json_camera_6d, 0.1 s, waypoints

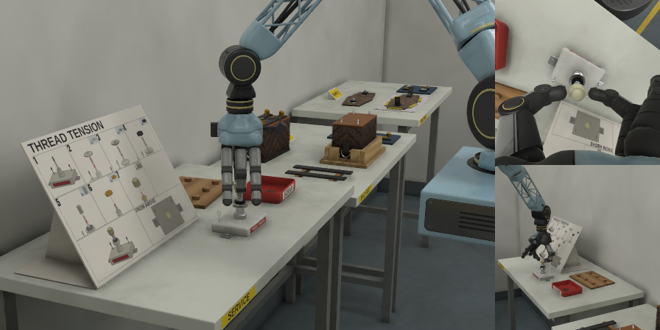R -16 51 1634, 0 96 27, 4 27 -96, 36, tips 0 -30 158, 30 124 157, 0 29 160, -30 125 156. Camera 578, 0 -96 -27
{"arm": {"position": [-0.016, 0.051, 1.634], "rotation": [0.999, -0.013, 0.033, 0.035, 0.274, -0.961], "gripper": 0.036, "thumb": [0.000, -0.030, 0.158], "index": [0.030, 0.124, 0.157], "middle": [0.000, 0.029, 0.160], "ring": [-0.030, 0.125, 0.156]}}

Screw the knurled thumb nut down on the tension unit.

{"arm": {"position": [-0.017, 0.052, 1.633], "rotation": [0.887, -0.127, 0.444, 0.462, 0.246, -0.852], "gripper": 0.037, "thumb": [0.000, -0.031, 0.158], "index": [0.030, 0.124, 0.157], "middle": [0.000, 0.029, 0.159], "ring": [-0.030, 0.124, 0.157]}}
